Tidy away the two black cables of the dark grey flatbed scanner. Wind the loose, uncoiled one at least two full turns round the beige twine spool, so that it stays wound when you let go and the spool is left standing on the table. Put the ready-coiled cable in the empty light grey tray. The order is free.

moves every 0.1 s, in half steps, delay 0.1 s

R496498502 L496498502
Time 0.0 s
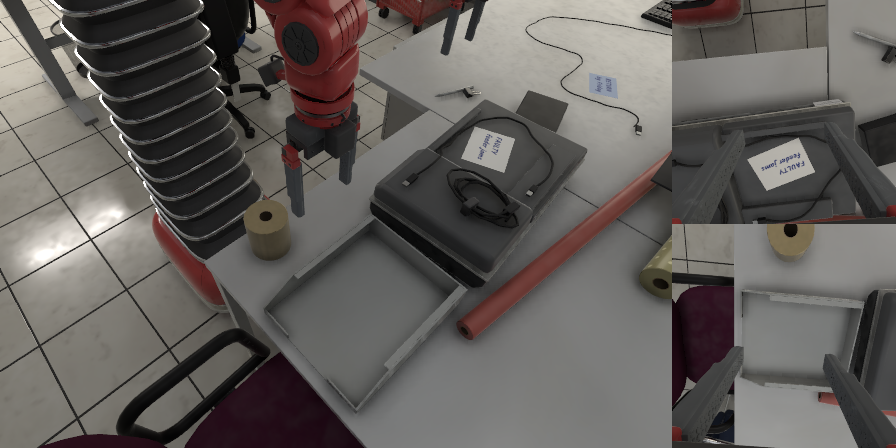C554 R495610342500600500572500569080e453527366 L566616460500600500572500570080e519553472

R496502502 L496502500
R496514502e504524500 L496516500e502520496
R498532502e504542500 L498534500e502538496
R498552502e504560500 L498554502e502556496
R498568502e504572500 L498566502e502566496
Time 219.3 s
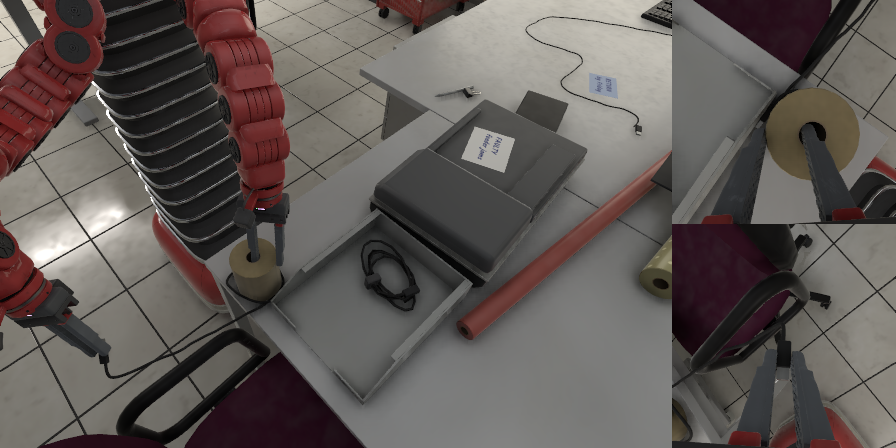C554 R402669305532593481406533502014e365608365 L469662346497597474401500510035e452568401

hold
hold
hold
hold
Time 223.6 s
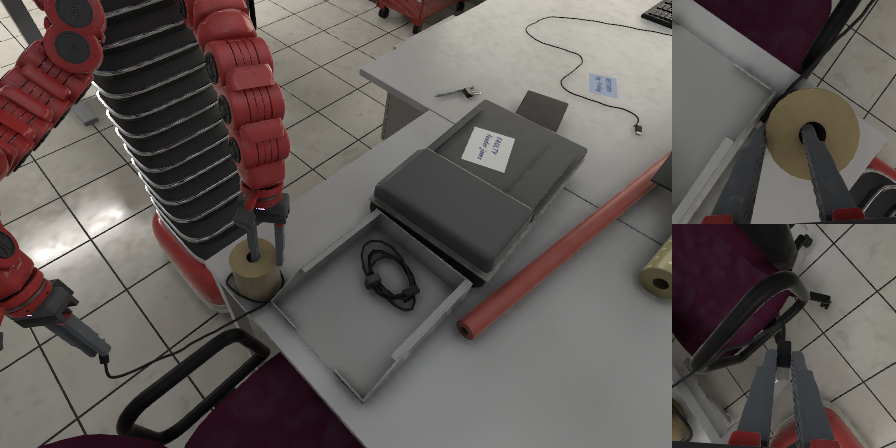C554 R402669305532593481406533502014e365608365 L469662346497597475400500510035e452568401

R506494506 L496498500498478500500
R506492506 L496498500498476500500
L498498500498478500500
L498498498498482500500
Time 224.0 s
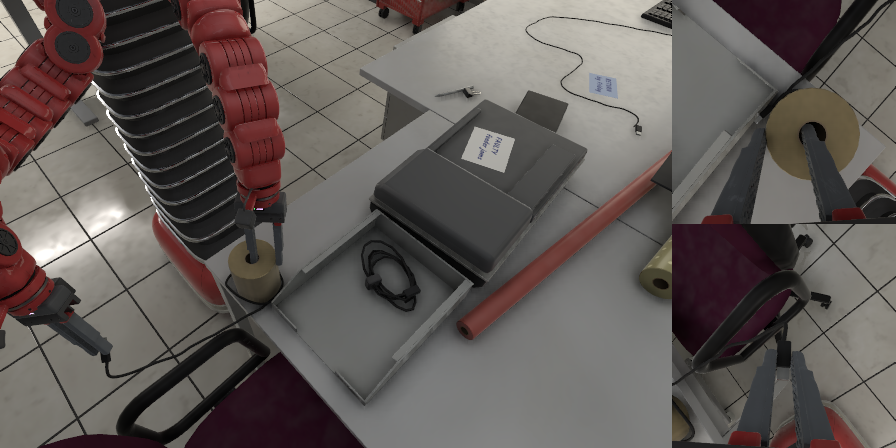C554 R403669305532593481406533502014e366608366 L468662346500597474400500499035e450569402

hold
hold
hold
L498498498498498500500
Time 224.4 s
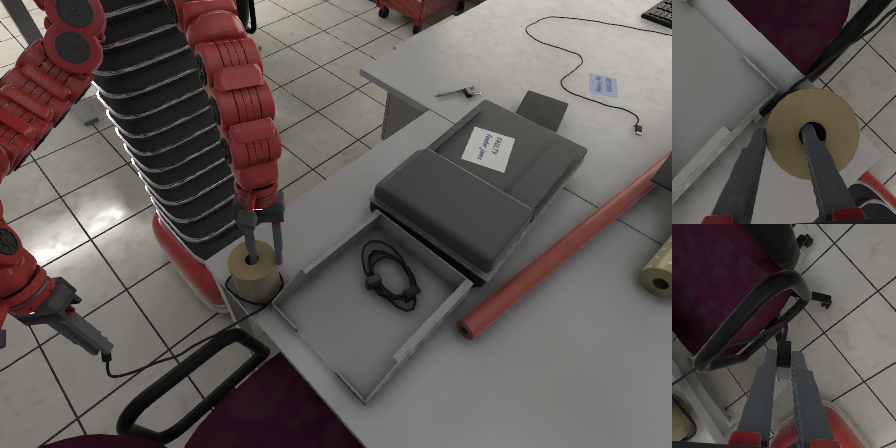C554 R403669305532593481406533502014e366608366 L468662346501597475400500494035e449569402

hold
hold
hold
hold
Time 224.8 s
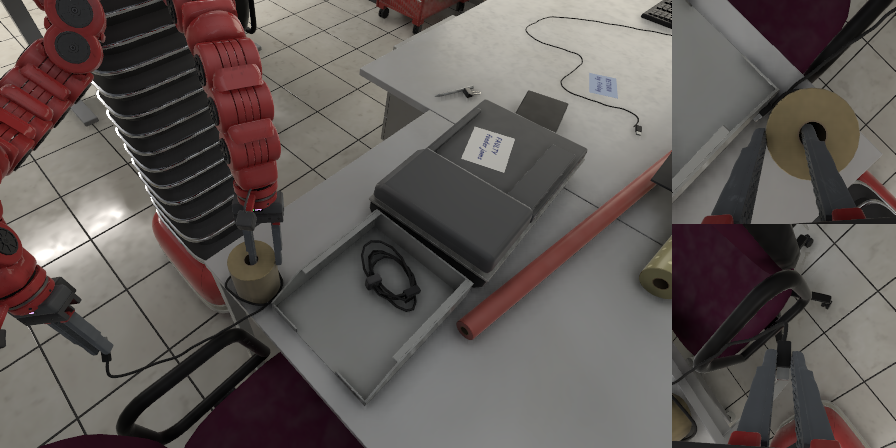C554 R403669305532593481406533502014e366608366 L468662346501597475400500494035e449569402

hold
hold
hold
hold
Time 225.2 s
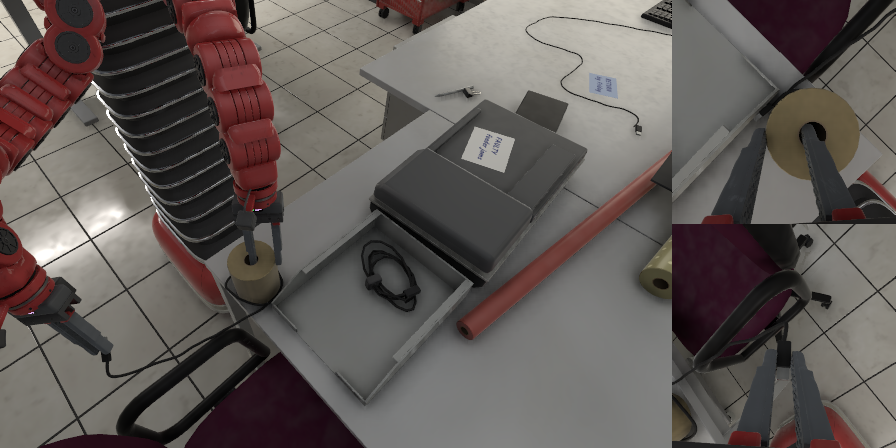C554 R403669305532593481406533502014e366608366 L468662346501597475400500494035e448569402

hold
hold
hold
hold
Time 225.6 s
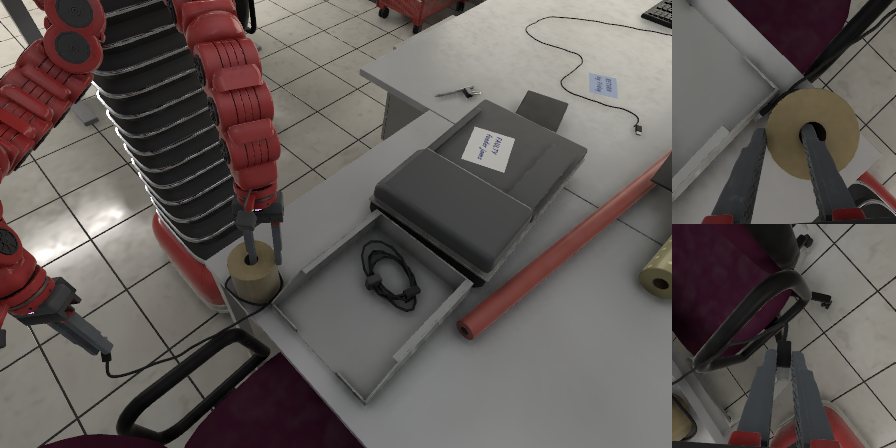C554 R403669305532593481406533502014e366608366 L468662346501597475400500494035e448569402

hold
hold
hold
hold
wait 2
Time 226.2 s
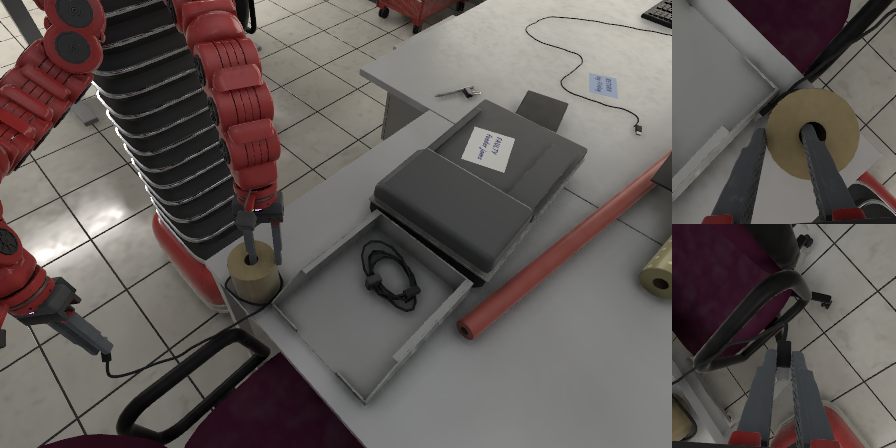C554 R403669305532593481406533502014e366608366 L468662346501597475400500494035e448569402

hold
hold
hold
hold
hold
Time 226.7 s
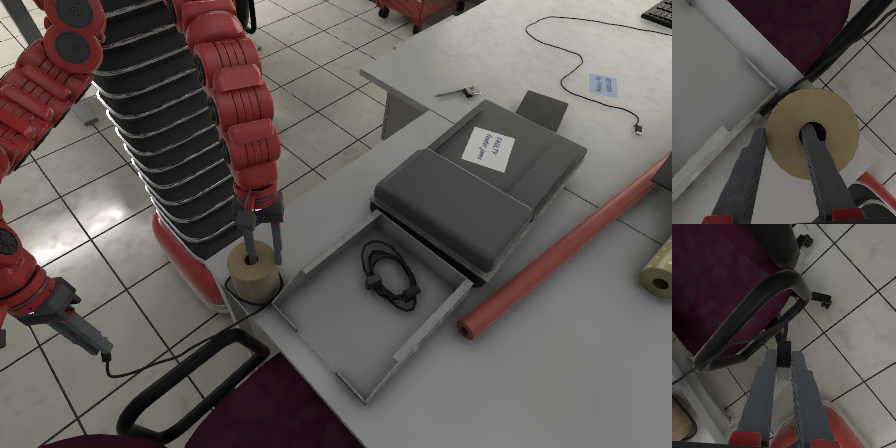C554 R403669305532593481406533502014e366608366 L468662346501597475400500494035e448569402

hold
hold
hold
hold
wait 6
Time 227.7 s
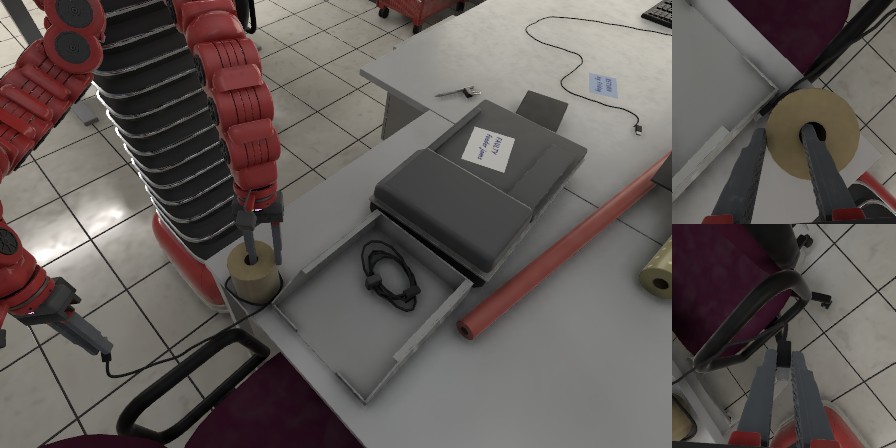C554 R403669305532593481406533502014e366608366 L468662346501597475400500494035e448569402

hold
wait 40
R498488508
R497478516500500500500
R494460532502500498500 L502498498
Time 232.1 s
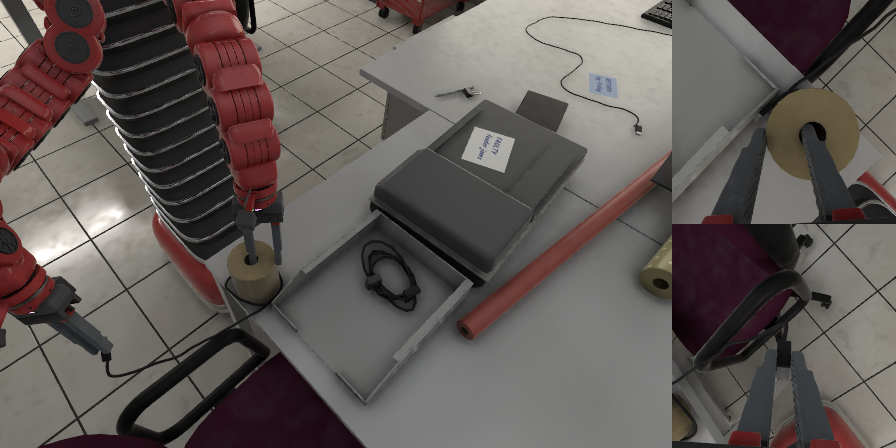C554 R403668306532593481406533502014e365607366 L468662346501597475400500494035e448569402

R491442546502498496500
R486432563504498494500e445482523 Le500504498
R483428577508498493500
R482434591510498493500 L502498498
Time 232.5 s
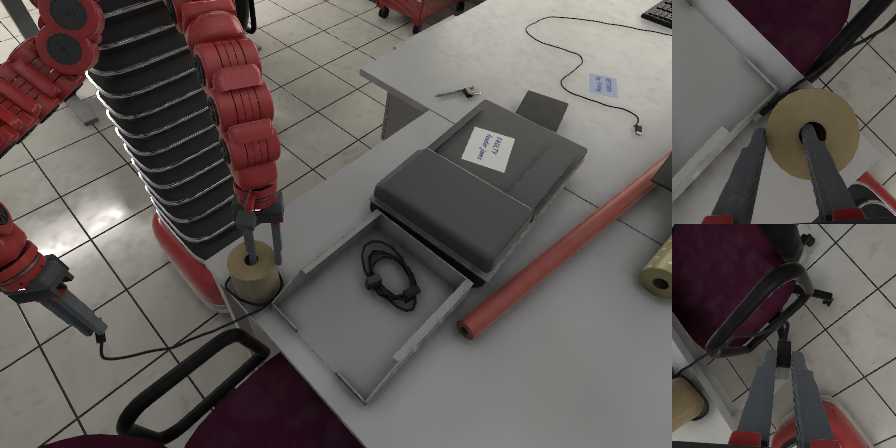C554 R402658314534592481406535502014e357605370 L468662346501597475400500494035e448570401

R482442601513498491500e433478540
R483456615517496491500e433480548
R484466623519496489500
R488478628523498489500 L502498500
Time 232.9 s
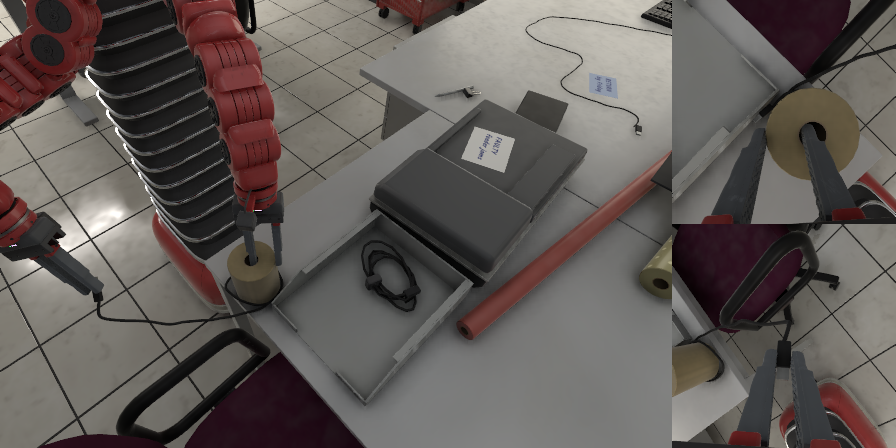C554 R399651329538592487408538503014e347601378 L468662345501597475400500493035e449570401

R494488630525500487500
R500502630529502490500e463508554
R506512631531504492500e473512550
R516520627532504494500e485514543
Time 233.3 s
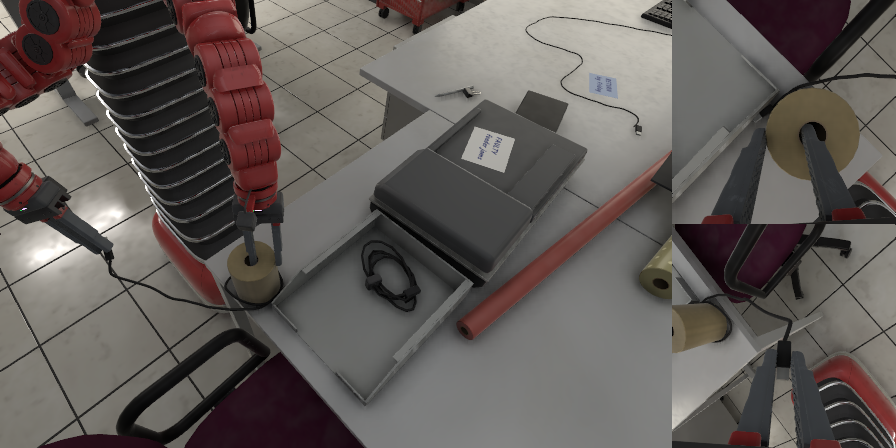C554 R399650348543590498410543509014e340602387 L468662345501597475400500493035e449570401

R527524622534506498500
R539528615534510502500
R550530607534512506500
R556530600531514510500
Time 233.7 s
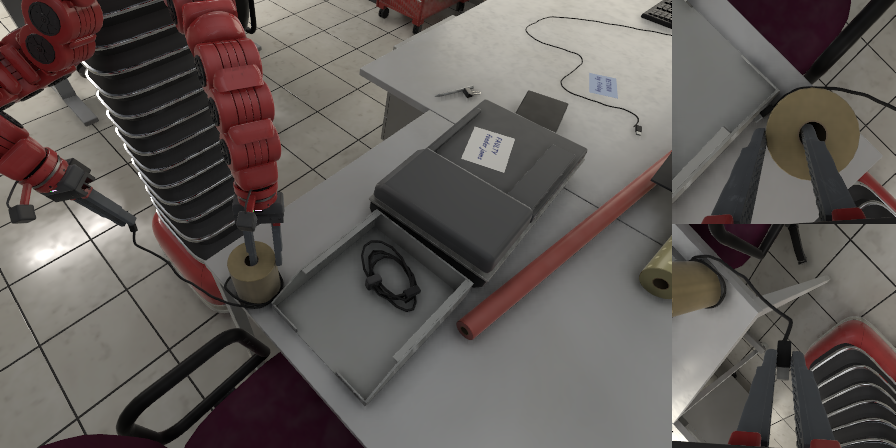C554 R404655366543590511411540520014e341605392 L468662345501597475400500493035e449570401

R557526588529514510500
R548520567523512509500e537514492
R537514548518508507500e529510492
R522508531e518504493
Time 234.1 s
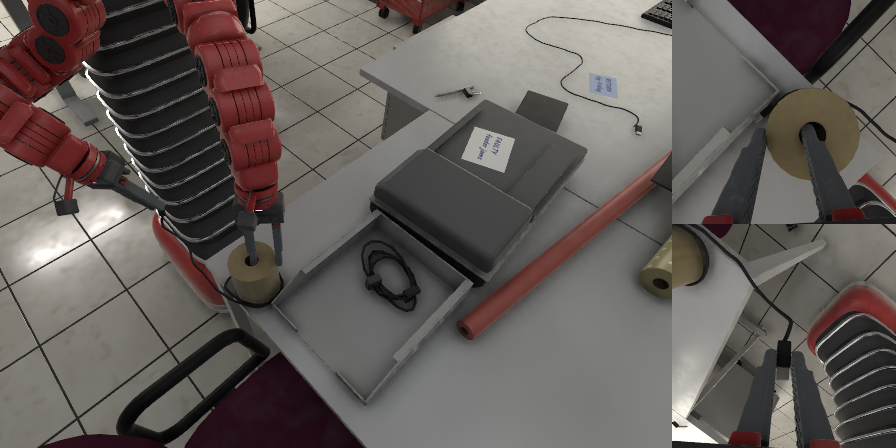C554 R412659377539590520411532531014e347608391 L468662345501597475400500493035e449570401

hold
hold
hold
hold
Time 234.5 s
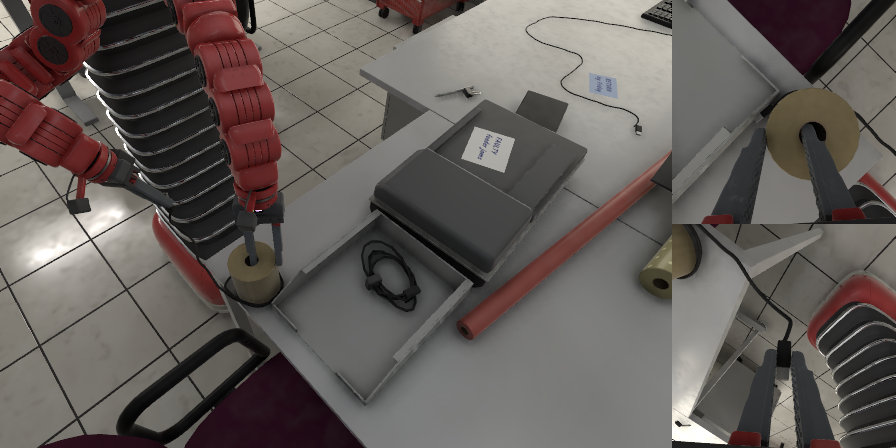C554 R413659379539590522411531533014e348608391 L468662345501597475400500493035e449570401

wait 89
R506490506502502500500e502492492
R513482513506504500500e505486488
R528466526510506501500e513482479
R546456537516510501500e526484470
R563458546518514505500
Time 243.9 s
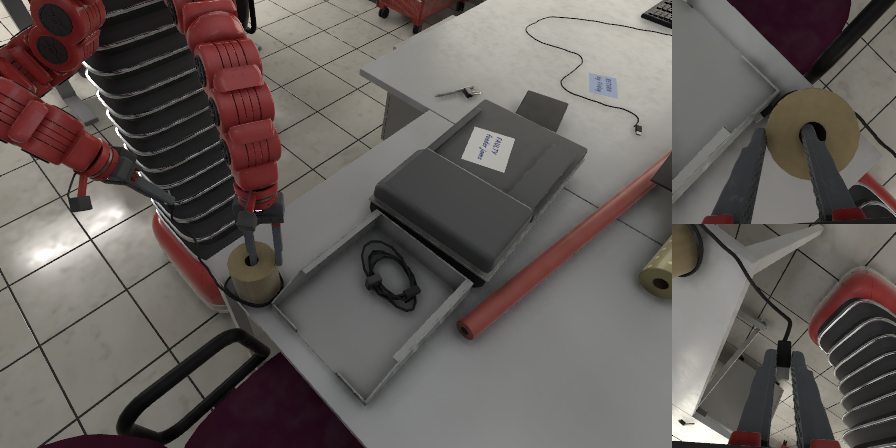C554 R416657381539589524411529536014e349606389 L468662345501597475400500493035e449570401

R577470549520518507500
R591490550519522513500
R597508544517524517500
R600524538513526521500
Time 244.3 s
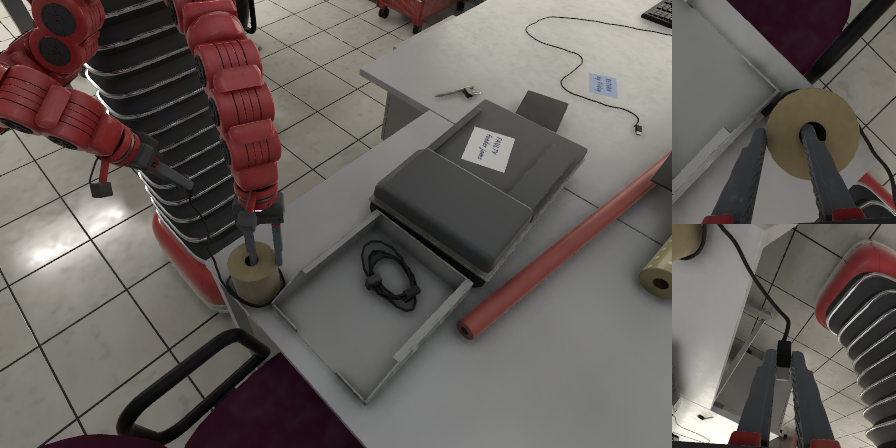C554 R427653387537588529414521546014e360605383 L468662345501597475400500494035e449570401

R594532532509526523500
R577532525505522518500
R555526517501518514500
R532516508500512508500
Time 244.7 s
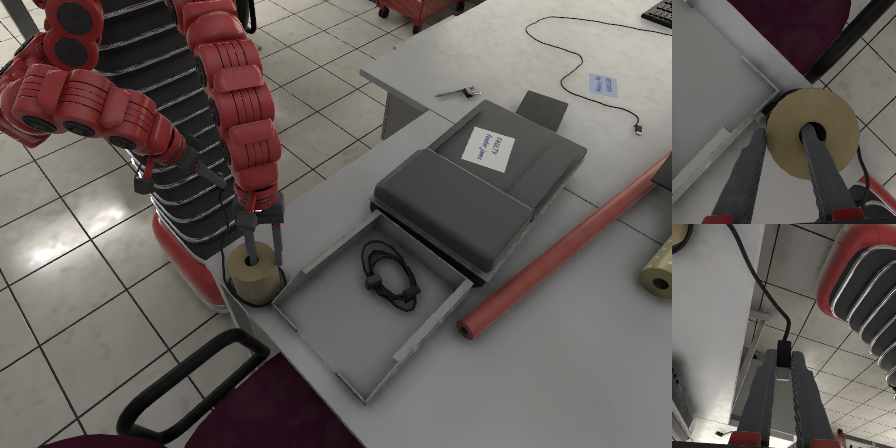C554 R441658392531590530419508558014e374606380 L468662345501597475400500494035e449570401

hold
R506502502
hold
hold
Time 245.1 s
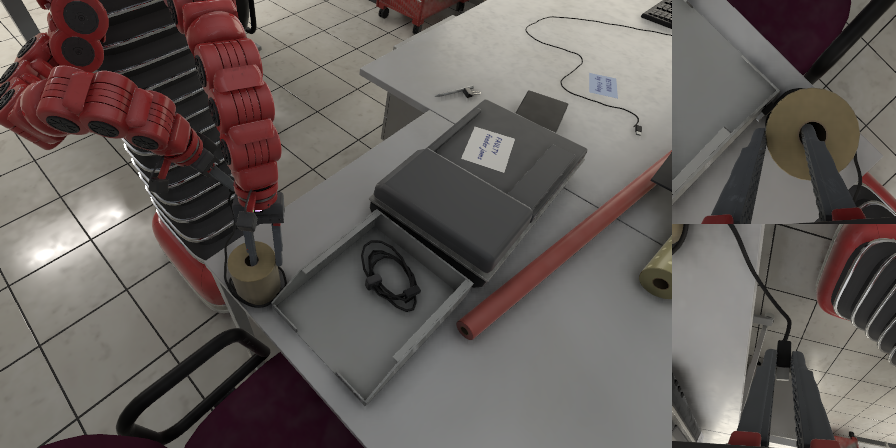C554 R444659392530591529421507561014e376607380 L468662345501597475400500494035e449570401

hold
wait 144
R502492502
R502486500500500498500
R502474496500500494500
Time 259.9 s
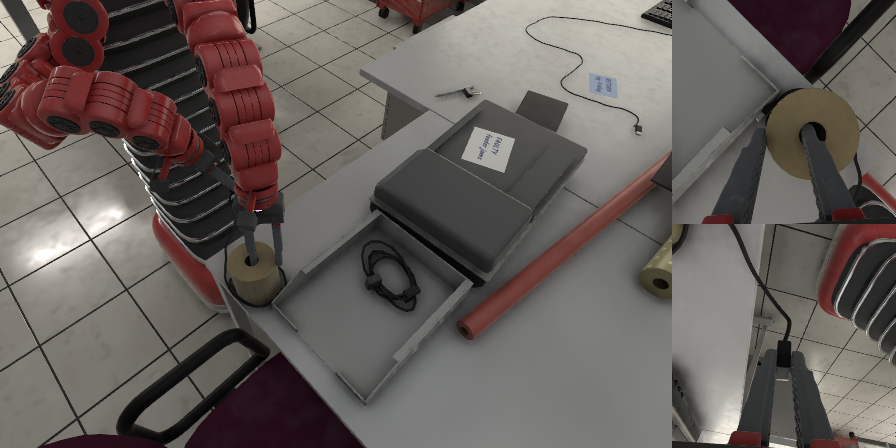C554 R444659392530591529421507561014e376606379 L468662345501597475400500494035e449570401

R502462494500500492500
R504454492501502490500
R507450490501502488500
R507450488501502488500e485480487
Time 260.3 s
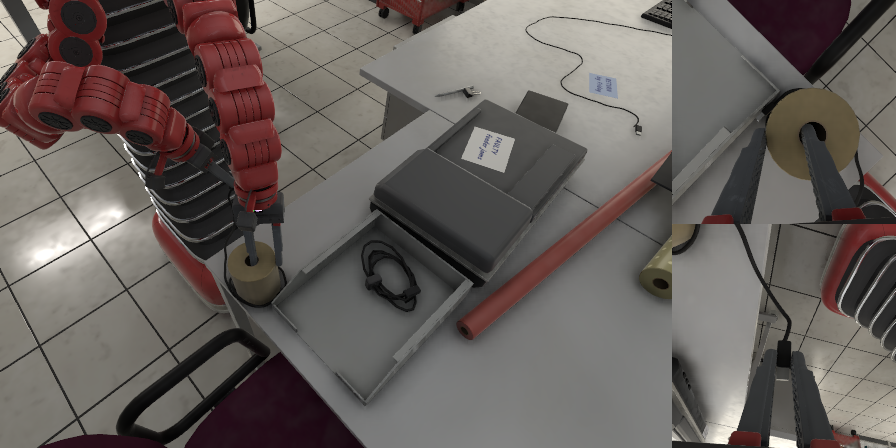C554 R445654391534590528422510561014e375605378 L468662345501597475400500494035e449570401

R505454488501500488500e481480489
R503464488501500490500e485480489
R502474492500500492500e490492493
R502482496
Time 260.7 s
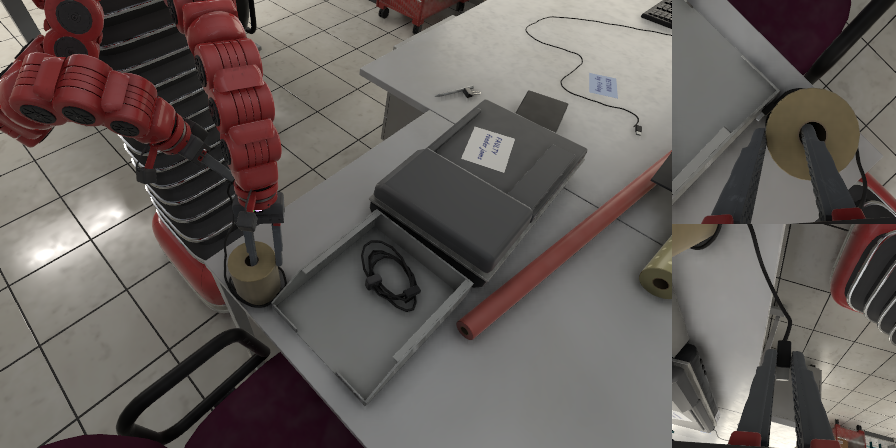C554 R445648389539588528423514562014e372602377 L468662345501597475400500494035e449570401

R502490500500500496500
hold
hold
hold
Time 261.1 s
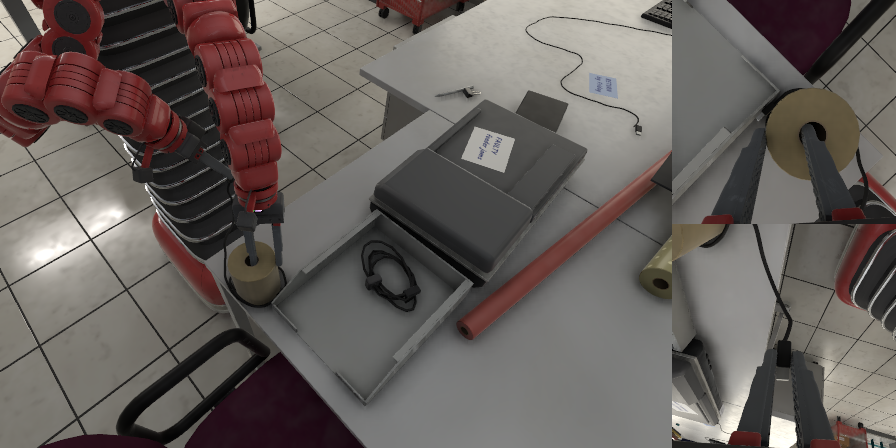C554 R446646388541587528423516562014e372602377 L468662345501597475400500494035e449570401

hold
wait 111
L500498502498500500510
L500498502498500500509
hold
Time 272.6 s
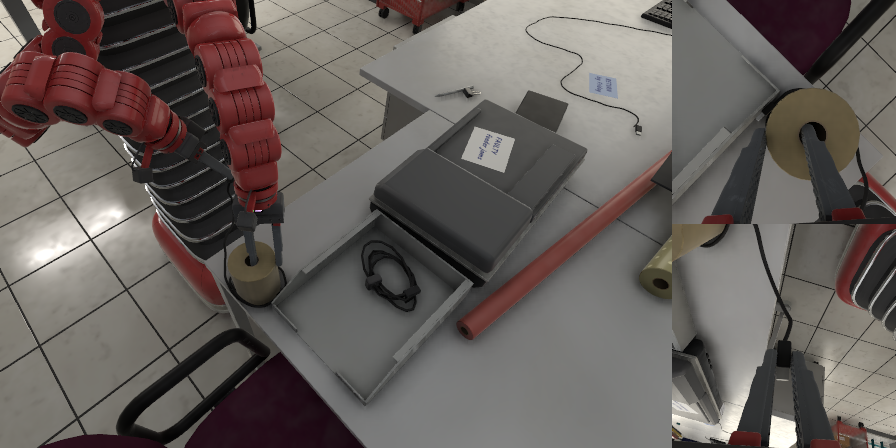C554 R446646388541587528423516562014e372602377 L468662345501597475400500494041e449570401

hold
L500496502
hold
hold
L500490502
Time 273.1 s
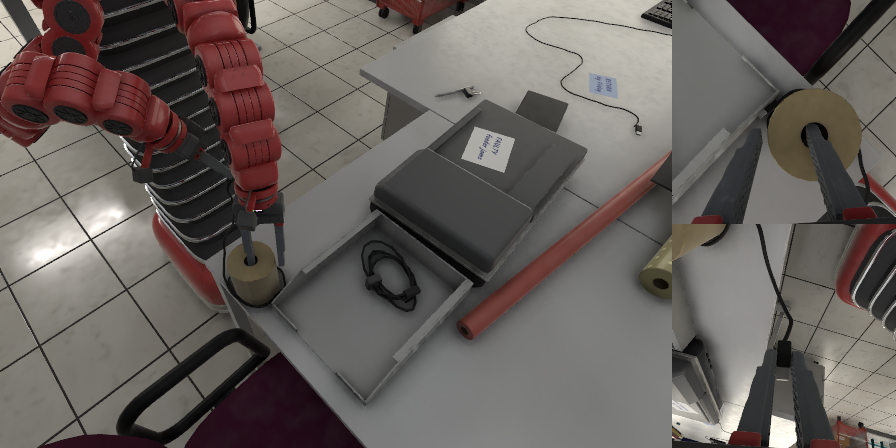C554 R446646388541587528423516562014e372602377 L468662345501597474400500494044e449569402

L498482500
L498470500500502500500
L498458502500504500500
L505450508502514498500
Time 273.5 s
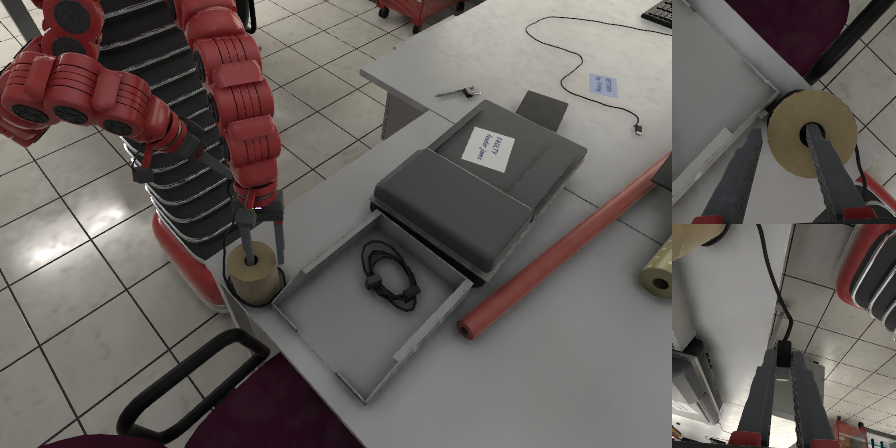C554 R446646388541587528423516562014e372602377 L468659345501597474400500494044e448567402

L515448521502526498500
L529452542506542498500e529466520
L540456563510554503500e540478527
L559460584514564507500e567486524
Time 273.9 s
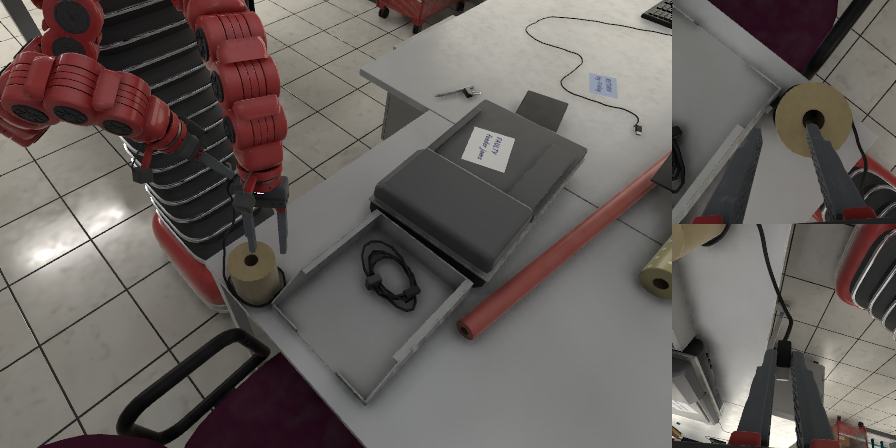C554 R446646388541587528423516562014e372602377 L472651349498597476401501512044e451562405

L574464601519572513500e589492519
L591466618523574519500e615492515
L600470632525572524500
L607474643524568528500
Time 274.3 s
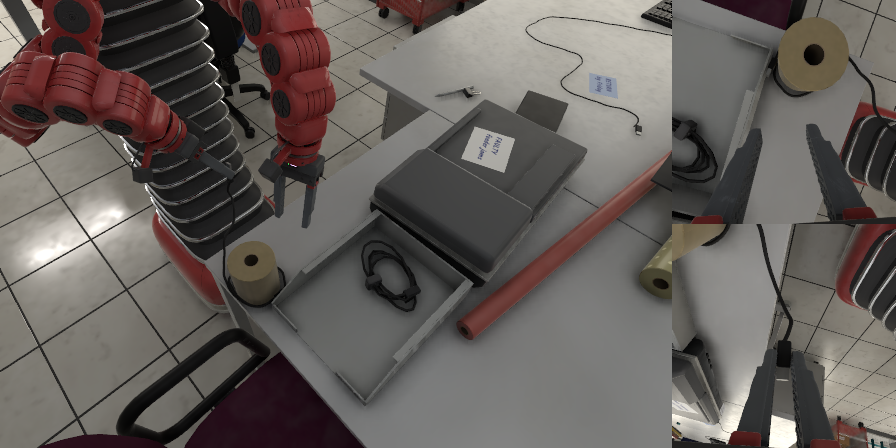C554 R446646388541587528423516562014e372602377 L484647365484598490412491547044e465560408

L611474647522564529500e651498521
L613474651518558529500e652498531
Re502500498 L611474653514552531500e654484539
L613472653510546529500e649482549
